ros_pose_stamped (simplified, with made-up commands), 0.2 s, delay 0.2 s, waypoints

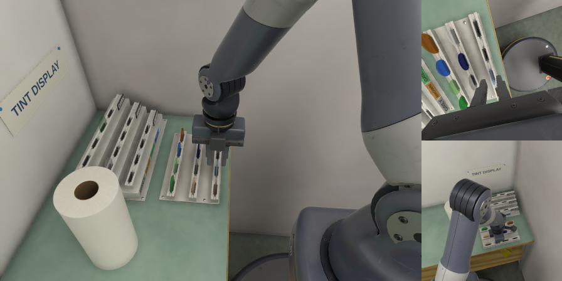R 313 -258 57, 0 1 -100, -100 1 0, 23. Base. Camera 317 182 563, 2 -71 -71, -100 -6 3
pose: {position: {x: 0.3131, y: -0.2585, z: 0.0565}, orientation: {x: -0.703, y: 0.711, z: 0.004, w: 0.002}}
gripper: {position: 0.0229}
base: {forward: 0.0000, left: 0.0000, turn_left: 0.000}

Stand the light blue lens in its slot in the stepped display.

pose: {position: {x: 0.3113, y: -0.2590, z: 0.0338}, orientation: {x: -0.703, y: 0.711, z: 0.003, w: 0.001}}
base: {forward: 0.0005, left: 0.0001, turn_left: 0.001}
